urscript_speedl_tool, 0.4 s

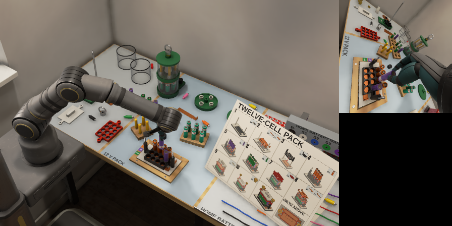R -27 1060 981, 0 100 0, -18 0 98, 6, tips 13 28 104, 13 54 105, 6 38 53. Base. Camera 2029, 0 69 72, 100 0 0

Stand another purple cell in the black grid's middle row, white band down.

speedl(in_tool([0.001, -0.001, 0.048, -0.01, 0.00, 0.00]), a=5)
rq_move(255)
set_thumb([0.000, 0.000, 0.000])
set_index([0.000, 0.000, 0.000])
set_middle([0.000, 0.000, 0.000])
set_base([0.000, 0.000, 0.000])
